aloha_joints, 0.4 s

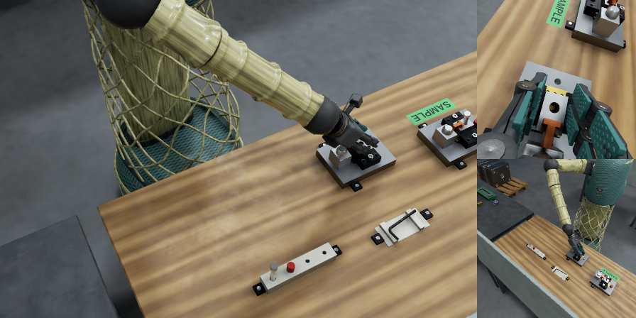R joints 107 17 40 92 -6 -15 101, 800 96 80, 12 66 -74, 99 -17 1, 36. Torso joints 764. Base. Camera 1290 -682 1123, -48 37 -79, 62 79 0
[1.865, 0.293, 0.706, 1.604, -0.097, -0.261, 1.757, 0.32, 0.764, 0.000, 0.000, 0.000]

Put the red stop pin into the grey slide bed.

[1.959, 0.304, 0.664, 1.668, -0.039, -0.202, 1.823, 0.32, 0.764, 0.000, 0.000, 0.000]
